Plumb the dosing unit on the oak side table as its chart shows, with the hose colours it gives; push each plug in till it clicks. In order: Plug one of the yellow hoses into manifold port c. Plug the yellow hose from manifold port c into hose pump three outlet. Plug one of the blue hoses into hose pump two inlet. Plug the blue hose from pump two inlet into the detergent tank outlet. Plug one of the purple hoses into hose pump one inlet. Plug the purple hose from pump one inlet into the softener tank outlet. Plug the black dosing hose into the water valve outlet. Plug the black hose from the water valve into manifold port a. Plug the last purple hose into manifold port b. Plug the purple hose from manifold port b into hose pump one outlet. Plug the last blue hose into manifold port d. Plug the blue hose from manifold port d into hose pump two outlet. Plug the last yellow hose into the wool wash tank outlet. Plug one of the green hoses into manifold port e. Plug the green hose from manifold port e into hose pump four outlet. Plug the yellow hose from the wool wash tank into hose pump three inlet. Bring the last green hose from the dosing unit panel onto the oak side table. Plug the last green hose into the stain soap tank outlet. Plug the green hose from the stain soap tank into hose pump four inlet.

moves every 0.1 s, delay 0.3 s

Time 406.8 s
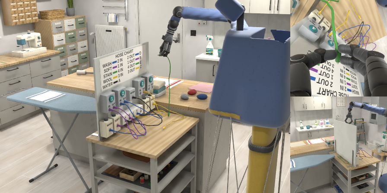C518 R529641945465593491525500403003t500484659i515507662m485514661e667568942

hold
hold
hold
hold
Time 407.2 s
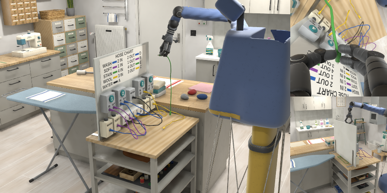C518 R529640944465593491525500403003t500484659i515507662m485514661e667568942

hold
hold
hold
hold
